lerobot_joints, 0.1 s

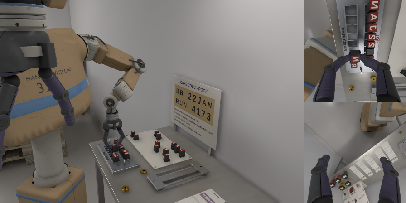R joints 160 36 -146 104 -76 48 47, 339 -372 480, 0 0 -100, 0 100 0, 126, tips 0 -74 146, 0 74 147. L joints 55 56 -114 137 -62 -52 24, 119 307 77, 1 0 -100, 74 67 1, 17, tips 0 18 145, 0 -15 146. Torso joints 704. Base. Camera 580 -618 630, -26 92 -30, 96 28 0
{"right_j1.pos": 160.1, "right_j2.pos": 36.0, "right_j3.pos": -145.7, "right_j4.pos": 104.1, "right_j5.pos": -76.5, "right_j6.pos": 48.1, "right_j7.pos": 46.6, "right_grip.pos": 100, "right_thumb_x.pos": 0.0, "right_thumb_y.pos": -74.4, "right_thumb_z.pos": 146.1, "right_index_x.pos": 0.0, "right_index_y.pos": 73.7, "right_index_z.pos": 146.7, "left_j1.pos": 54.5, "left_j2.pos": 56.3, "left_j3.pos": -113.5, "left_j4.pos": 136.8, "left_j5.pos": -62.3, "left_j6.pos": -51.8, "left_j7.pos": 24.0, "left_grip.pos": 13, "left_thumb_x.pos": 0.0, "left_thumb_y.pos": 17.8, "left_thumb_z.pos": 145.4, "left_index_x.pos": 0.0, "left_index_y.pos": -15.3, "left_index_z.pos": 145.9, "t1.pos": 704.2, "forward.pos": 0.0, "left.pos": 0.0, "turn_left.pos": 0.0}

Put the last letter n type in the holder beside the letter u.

{"right_j1.pos": 160.2, "right_j2.pos": 36.1, "right_j3.pos": -145.7, "right_j4.pos": 104.2, "right_j5.pos": -76.5, "right_j6.pos": 48.1, "right_j7.pos": 46.6, "right_grip.pos": 100, "right_thumb_x.pos": 0.0, "right_thumb_y.pos": -74.4, "right_thumb_z.pos": 146.1, "right_index_x.pos": 0.0, "right_index_y.pos": 73.6, "right_index_z.pos": 146.8, "left_j1.pos": 51.4, "left_j2.pos": 55.2, "left_j3.pos": -113.2, "left_j4.pos": 133.3, "left_j5.pos": -58.3, "left_j6.pos": -52.6, "left_j7.pos": 19.9, "left_grip.pos": 2, "left_thumb_x.pos": 0.0, "left_thumb_y.pos": 5.8, "left_thumb_z.pos": 140.9, "left_index_x.pos": 0.0, "left_index_y.pos": 2.5, "left_index_z.pos": 138.5, "t1.pos": 704.2, "forward.pos": 0.0, "left.pos": -0.1, "turn_left.pos": 0.0}
